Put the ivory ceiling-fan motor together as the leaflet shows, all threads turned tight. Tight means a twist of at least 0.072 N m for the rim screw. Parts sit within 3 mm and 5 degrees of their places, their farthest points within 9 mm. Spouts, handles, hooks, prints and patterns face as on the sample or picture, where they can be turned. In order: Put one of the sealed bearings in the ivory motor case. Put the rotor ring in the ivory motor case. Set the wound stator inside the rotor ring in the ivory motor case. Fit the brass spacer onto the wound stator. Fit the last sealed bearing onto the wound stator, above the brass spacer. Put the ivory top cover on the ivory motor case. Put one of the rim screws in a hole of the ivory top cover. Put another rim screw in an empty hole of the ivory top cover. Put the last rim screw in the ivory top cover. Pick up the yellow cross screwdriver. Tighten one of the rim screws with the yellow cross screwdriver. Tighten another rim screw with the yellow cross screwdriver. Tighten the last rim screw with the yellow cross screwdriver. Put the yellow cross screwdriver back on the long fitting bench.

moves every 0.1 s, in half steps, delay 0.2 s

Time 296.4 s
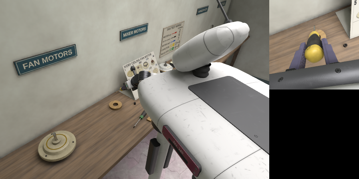C535 R497669502455567560580500560033e611652464

R558482535513540506500
R558482535513538506500
R560486536513538504500
R562488537513540504500
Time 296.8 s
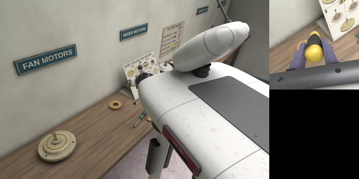C535 R509666509471559575593500536033e614652461

R562492535514540502500
R562496535514540502500e498488499
R564500535512540502500e501476503
R566506536511540499500e501450498
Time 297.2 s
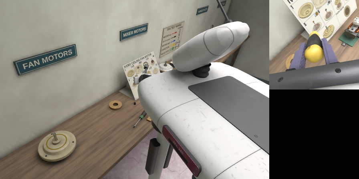C535 R521664516492551585600500509033e615651460

R568512536509540499500e499434497
R571516535509540499500e495420496
R573524536507542498500e489424501
R574530536505542497500e484432503
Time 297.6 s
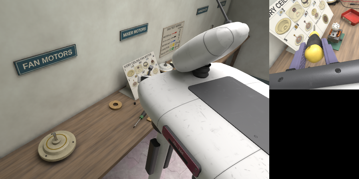C535 R535666523517546587598500481033e615639460

R574536536503542499500e477442507
R575540534503542499500e472446510
R577546535503542499500e472468514
R577554535503540499500e471484518
